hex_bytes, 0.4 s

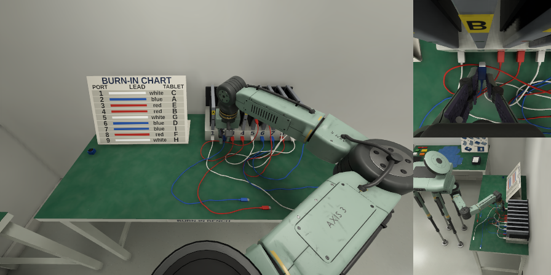R 75 476 502, 0 98 20, 100 0 -2, 15. Base. Head 0 43. Camera 1352, 0 69 73, 100 0 0

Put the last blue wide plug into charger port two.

7FB80899C800800800FFF800800800800800
